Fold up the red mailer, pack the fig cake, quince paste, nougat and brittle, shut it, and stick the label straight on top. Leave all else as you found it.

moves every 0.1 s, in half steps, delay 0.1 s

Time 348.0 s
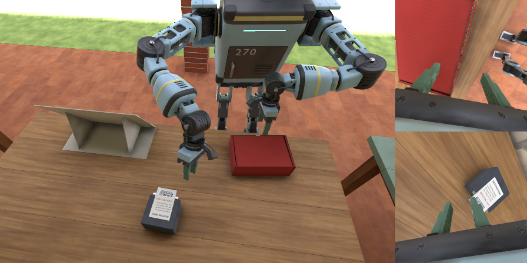C552 R488678338488592463450462422035e457608421 L572687401500598483499517598080e647618409

R431492483484470515500
R431492483484470515500
R431492485484470515500e465498533
R435492485487474513500
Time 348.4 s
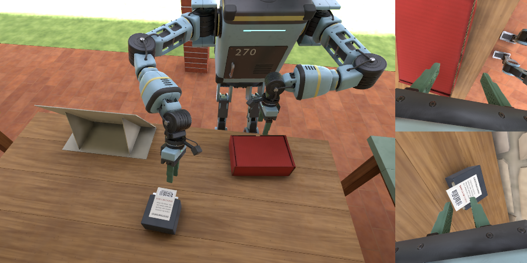C552 R473676334488585449474448419035e448608428 L572687401500598483499517598080e647618409

R461494490491484507500
hold
hold
R500498500
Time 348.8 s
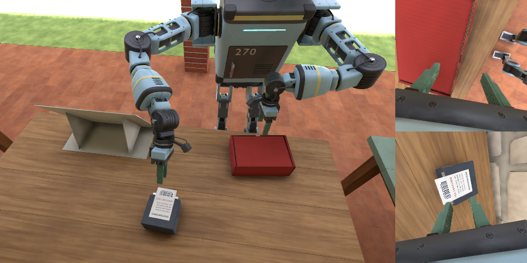C552 R466675333489582444485443419035e444608432 L572687401500598483499517598080e647618409

R500502502498500502500
R501512508483500504500
R506522517471500505500
R508526523465500505500
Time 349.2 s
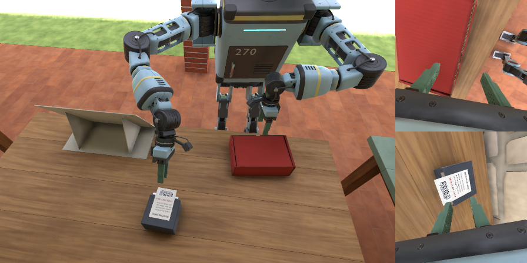C552 R467678334487575435486434426035e441611435 L572687401500598483499517598080e647618409

R508526521463500506500
R508526521463500506500
R510526519463500506500
R508526517463500506500
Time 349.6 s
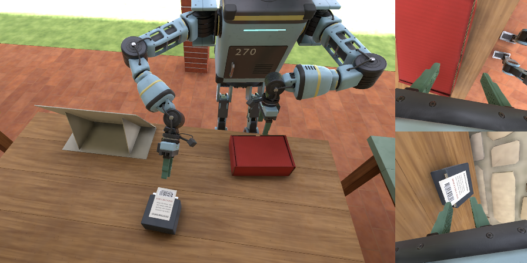C552 R469683339484553417490416447035e437621441 L572687401500598483499517598080e647618409

R507526515463500506500
R503528510463500506500e506548505
R504532504463500506500
R500536498463500506500
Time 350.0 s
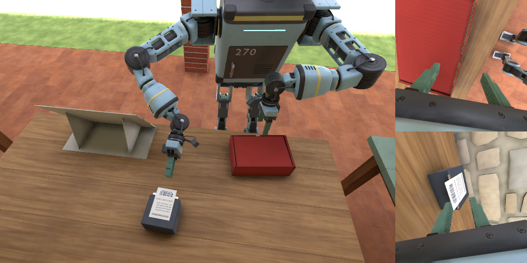C552 R469689342482531407494405469035e437629443 L572687401500599483499517598080e647618409

R501536492463500506500
R499536488467500507500
R498528482471500505500
R495518471481500504500
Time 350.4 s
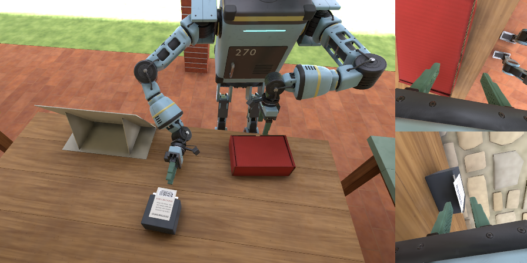C552 R469697339481503402499400497035e446645439 L572687401500598483499517598080e647618409

R494510463
R492504457e526502477
R494502459
R496500476
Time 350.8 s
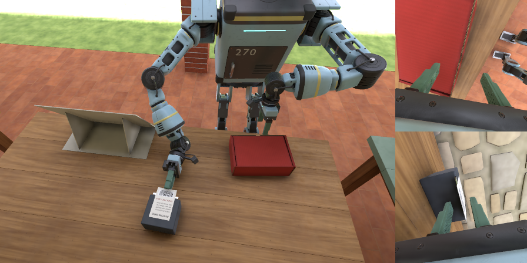C552 R468699330481499402500400501035e452647435 L572686401500598483499517598080e647618409

R497500494
hold
hold
hold
R500500500500500500466
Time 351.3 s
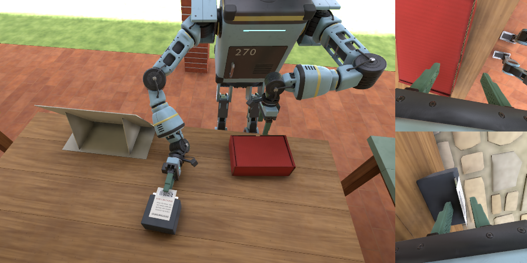C552 R467699329481500402500400500035e453647434 L572687401500598483499517598080e647618409

hold
hold
hold
hold
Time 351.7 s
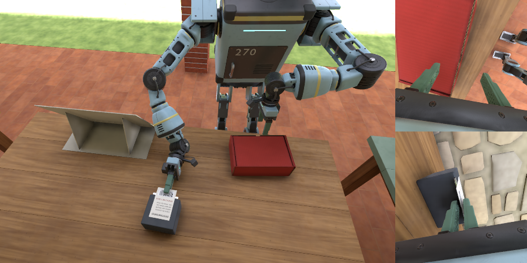C552 R467698329481499402500400501000e452647434 L572687401500598483499517598080e647618409

hold
hold
hold
R501482508 L511488491501486506460
R504460519 L524476484503472512460
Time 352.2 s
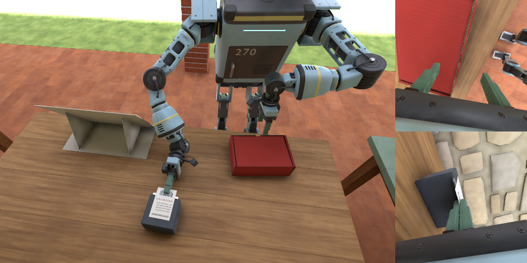C552 R467698329481499402500400501000e453647434 L572687401500598483499517598080e647618409

R508440537 L530472483503468514460
R515434552 L530474485501470514468
R532440563500498500500e457462530 L528474483503468514500
R551452571500496500500e469472525 L526474482503468514500
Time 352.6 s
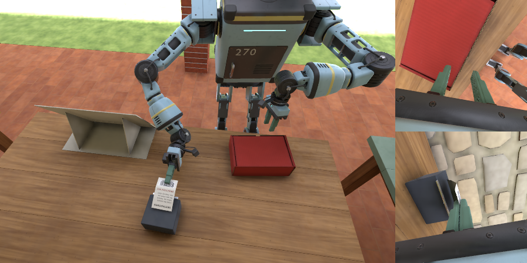C552 R470685338481500402500400500000e441638441 L579680397493598483473514595030e660617412

R563458573500494500500e478484522 L528474483503468514500
R567462573e486494515 L530474483503468514500
R571468573498496500500e495500508 L528476483503468514500e538490518
R575468572498494500500 L528474481503468514500
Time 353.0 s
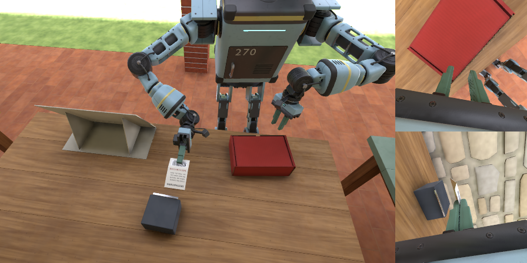C552 R484677355484501401500400499000e438636445 L585675393486598483449508585030e669616417

R582476564498494500500 L528474481503468514500
R589488559500496500500 L526478484503472512500
R593494552500496500500e540532466 L515486491501482506500
R596500548498494500500e550536459 L504494496500494502500
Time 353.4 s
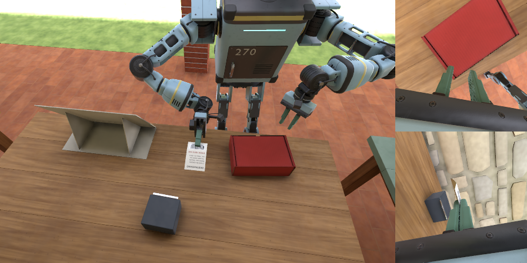C552 R503672369488501401500400499000e443641441 L591669389481596481430500572030e675615420

R596502546e558542460 L500500498
R596502546500496500500e566546464
R598504542500494500500e572546465
R597512536500494500500e579550472
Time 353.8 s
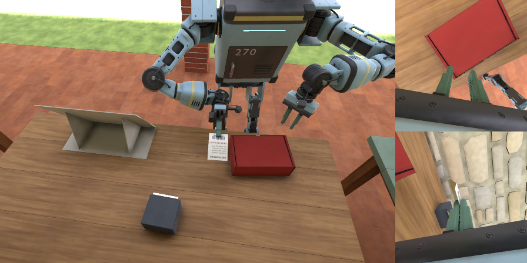C552 R522672378491500400500400500000e453648435 L591669389481596480430500571030e675615420

R598522526500496500500e581566492
R601528516498496500500e581578512
R601536512500494500500e585568511
R600536510500494500500e588546501
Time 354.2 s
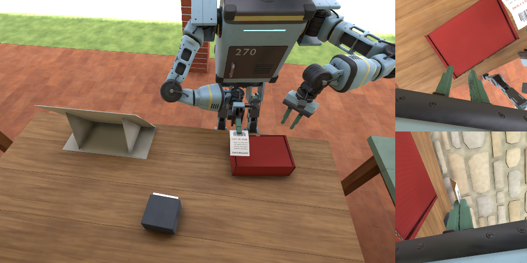C552 R544677384495500400500400500000e471662432 L591669389481596480430500571030e675615420

R600536508500494500500e591534499
R594536509e586528503
R558522506500496500500
hold
